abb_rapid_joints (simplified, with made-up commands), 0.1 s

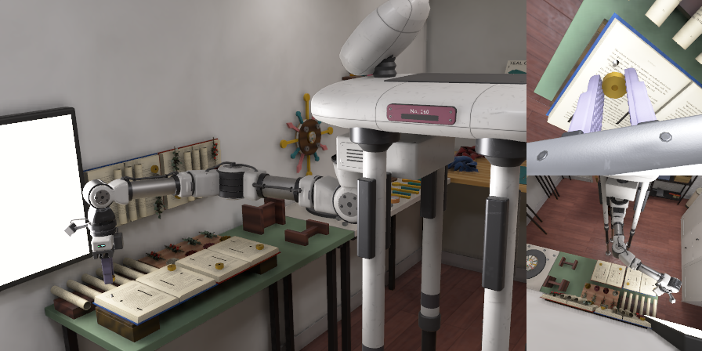R joints -7 92 -86 64 90 -94 -158, 742 411 128, 0 0 -100, 76 -65 0, 23. Torso joints 547. Base. Camera -456 1153 723, 64 -73 -25, -76 -65 -5
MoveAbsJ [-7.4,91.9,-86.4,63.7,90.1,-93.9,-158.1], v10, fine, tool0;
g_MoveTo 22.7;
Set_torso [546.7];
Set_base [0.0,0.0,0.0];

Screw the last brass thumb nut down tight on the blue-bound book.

MoveAbsJ [-7.5,91.5,-86.6,63.5,89.8,-93.7,-159.4], v20, fine, tool0;
g_MoveTo 0.0;
Set_base [-0.2,-0.1,0.0];
